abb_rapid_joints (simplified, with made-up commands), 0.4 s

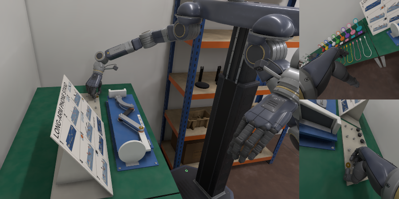R joints 77 68 -103 46 -56 60 89, 454 -501 6, 0 0 -100, 71 70 0, 16, tips 17 25 107, 17 68 108, 6 43 74, -10 40 66, -22 39 60. L joints 91 49 -41 123 65 -110 -1, 337 397 279, 0 0 -100, -100 0 0, 96, tips 15 12 123, 21 -106 124, 4 -106 125, -13 -107 122, -28 -104 102. Torso joints 619. Base. Camera 781 628 613, -47 -75 -47, -87 50 6
T_ROB_R: MoveAbsJ [76.5,68.4,-103.2,46.1,-55.9,59.6,89.2], v10, fine, tool0;
T_ROB_R: g_MoveTo 15.5;
T_ROB_R: Set_thumb [16.9,25.4,106.9];
T_ROB_R: Set_index [17.1,68.5,108.1];
T_ROB_R: Set_middle [6.3,43.5,74.0];
T_ROB_R: Set_ring [-10.1,40.4,65.9];
T_ROB_R: Set_little [-21.7,38.9,59.9];
T_ROB_L: MoveAbsJ [90.6,49.0,-40.8,123.0,64.7,-109.8,-0.7], v10, fine, tool0;
T_ROB_L: g_MoveTo 96.0;
T_ROB_L: Set_thumb [15.1,12.0,123.1];
T_ROB_L: Set_index [21.1,-105.7,124.2];
T_ROB_L: Set_middle [4.0,-106.2,125.3];
T_ROB_L: Set_ring [-12.5,-106.9,121.5];
T_ROB_L: Set_little [-28.1,-104.4,102.2];
Set_torso [619.2];
Set_base [0.0,0.0,0.0];

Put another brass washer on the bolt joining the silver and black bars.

T_ROB_R: MoveAbsJ [76.1,67.9,-103.1,45.1,-55.8,59.5,88.6], v20, fine, tool0;
T_ROB_R: g_MoveTo 14.4;
T_ROB_R: Set_thumb [17.4,27.5,106.9];
T_ROB_R: Set_index [17.6,66.4,108.0];
T_ROB_R: Set_middle [6.3,43.5,73.8];
T_ROB_R: Set_ring [-10.1,40.5,65.8];
T_ROB_R: Set_little [-21.5,38.8,60.0];
Set_base [0.2,-0.1,0.0];
